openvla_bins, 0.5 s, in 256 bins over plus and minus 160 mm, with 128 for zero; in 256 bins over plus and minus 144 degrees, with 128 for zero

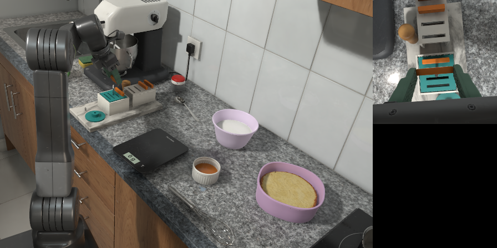R -270 -175 1413, 21 64 74, 64 48 -60, 55. Base. Camera 808, 11 -83 -55

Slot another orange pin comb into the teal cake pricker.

127 143 138 128 128 128 114 128 128 128
